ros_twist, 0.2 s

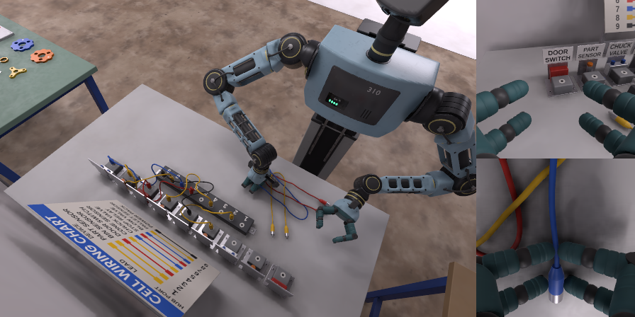R 327 -167 -8, 0 0 -100, 98 -22 0, 1, tips 19 -8 109, 19 9 109, -19 15 109, -19 -15 109. L 437 128 143, 94 -21 -27, -22 -98 0, 48, tips 19 32 116, 19 -32 116, -19 -32 116, -19 32 115. Base. Camera 806 -29 930, -49 -24 -84, -52 85 6

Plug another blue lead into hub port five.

right_twist: {linear: {x: -0.003, y: -0.003, z: -0.004}, angular: {x: 0.00, y: 0.00, z: 0.00}}
right_gripper: {position: 0.000}
right_thumb: {thumb_x: 0.000, thumb_y: 0.017, thumb_z: -0.023}
right_index: {index_x: 0.000, index_y: -0.029, index_z: -0.033}
right_middle: {middle_x: 0.000, middle_y: -0.051, middle_z: -0.031}
right_ring: {ring_x: 0.000, ring_y: 0.057, ring_z: -0.031}
left_twist: {linear: {x: 0.000, y: 0.000, z: 0.000}, angular: {x: 0.00, y: 0.00, z: 0.00}}
left_gripper: {position: 0.048}
left_thumb: {thumb_x: 0.000, thumb_y: 0.000, thumb_z: 0.000}
left_index: {index_x: 0.000, index_y: 0.000, index_z: 0.000}
left_middle: {middle_x: 0.000, middle_y: 0.000, middle_z: 0.000}
left_ring: {ring_x: 0.000, ring_y: 0.000, ring_z: 0.000}
cmd_vel: {linear: {x: 0.000, y: 0.000}, angular: {z: 0.00}}
